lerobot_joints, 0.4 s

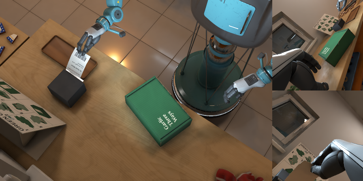R joints 60 67 -88 93 -62 -47 142, 609 -396 167, 86 -1 -51, 51 0 86, 0, tips 15 39 124, 21 49 125, 4 53 125. L joints 51 75 -68 140 22 -46 52, 415 210 153, 32 -7 -94, -81 50 -31, 40, tips 16 -19 124, 21 -74 125, 4 -74 125. Torso joints 365. Base. Camera 1050 247 1382, -32 -27 -91, -60 80 -2
{"right_j1.pos": 59.6, "right_j2.pos": 66.6, "right_j3.pos": -88.3, "right_j4.pos": 93.0, "right_j5.pos": -62.0, "right_j6.pos": -46.8, "right_j7.pos": 141.6, "right_grip.pos": 0, "right_thumb_x.pos": 15.1, "right_thumb_y.pos": 38.8, "right_thumb_z.pos": 123.7, "right_index_x.pos": 21.0, "right_index_y.pos": 48.6, "right_index_z.pos": 125.0, "right_middle_x.pos": 3.8, "right_middle_y.pos": 52.9, "right_middle_z.pos": 124.6, "left_j1.pos": 51.0, "left_j2.pos": 75.4, "left_j3.pos": -68.0, "left_j4.pos": 140.5, "left_j5.pos": 22.0, "left_j6.pos": -45.9, "left_j7.pos": 52.1, "left_grip.pos": 42, "left_thumb_x.pos": 15.5, "left_thumb_y.pos": -18.9, "left_thumb_z.pos": 124.2, "left_index_x.pos": 21.0, "left_index_y.pos": -74.1, "left_index_z.pos": 125.4, "left_middle_x.pos": 4.2, "left_middle_y.pos": -73.9, "left_middle_z.pos": 125.2, "t1.pos": 364.8, "forward.pos": 0.0, "left.pos": 0.0, "turn_left.pos": 0.0}

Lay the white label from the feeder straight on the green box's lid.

{"right_j1.pos": 60.0, "right_j2.pos": 65.8, "right_j3.pos": -89.1, "right_j4.pos": 94.7, "right_j5.pos": -59.4, "right_j6.pos": -48.9, "right_j7.pos": 138.7, "right_grip.pos": 0, "right_thumb_x.pos": 16.2, "right_thumb_y.pos": 47.6, "right_thumb_z.pos": 120.7, "right_index_x.pos": 20.6, "right_index_y.pos": 46.2, "right_index_z.pos": 123.4, "right_middle_x.pos": 4.4, "right_middle_y.pos": 50.5, "right_middle_z.pos": 123.1, "left_j1.pos": 51.7, "left_j2.pos": 73.6, "left_j3.pos": -67.9, "left_j4.pos": 138.4, "left_j5.pos": 23.4, "left_j6.pos": -44.7, "left_j7.pos": 51.3, "left_grip.pos": 42, "left_thumb_x.pos": 15.6, "left_thumb_y.pos": -19.1, "left_thumb_z.pos": 124.2, "left_index_x.pos": 20.9, "left_index_y.pos": -74.3, "left_index_z.pos": 125.5, "left_middle_x.pos": 4.7, "left_middle_y.pos": -74.1, "left_middle_z.pos": 125.3, "t1.pos": 364.5, "forward.pos": 0.0, "left.pos": 0.0, "turn_left.pos": 0.0}
